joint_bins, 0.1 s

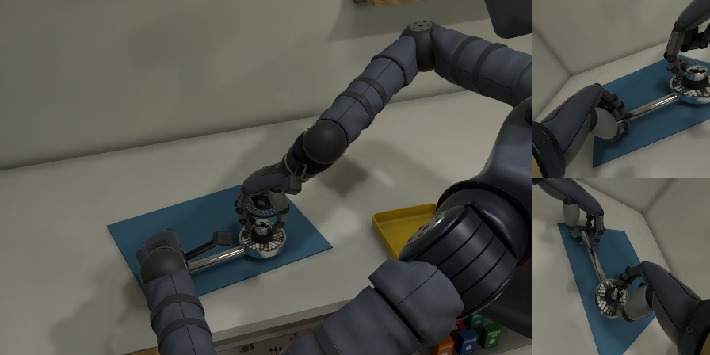R joints 85 21 -102 110 44 -72 85, 498 22 64, -1 1 -100, 97 25 0, 35, tips 15 22 124, 24 72 125, 7 72 125, -10 40 66, -22 39 59. L joints 36 51 -48 99 72 -35 8, 568 169 26, 7 -42 -91, -87 41 -26, 13, tips 15 -31 124, 21 -58 125, 3 -60 124, -12 -60 121, -28 -56 109. Torso joints 651. Base. Camera -128 863 926, 48 -65 -58, -80 -60 0

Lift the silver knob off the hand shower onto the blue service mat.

125 116 132 118 134 101 159 93 128 128 128 128 128 128 128 128 128 128 128 128 128 128 128 128 128 128 128 128 128 128 0 128 128 128 128 128 128 128 128 128 128 128 128 128 128 128 127 128 128 128
